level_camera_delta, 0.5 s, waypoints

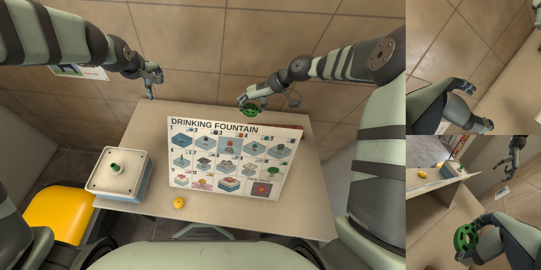R 171 476 417, -1 100 1, -98 -1 21, 52, tips 13 6 105, 20 71 105, 6 71 105, -8 36 47. L -150 382 421, 0 100 1, -20 1 -98, 64, tips 13 -1 105, 20 -78 105, 5 -77 105, -8 -34 56. Base. Head 0 57. Camera 700, 0 84 54, 100 0 0

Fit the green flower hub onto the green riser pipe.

R499500500500500500485t501514499i499493500m500492499r500499500 L499500500500500500499t500499500i500499500m500500500r500500500 B500500656 E499500
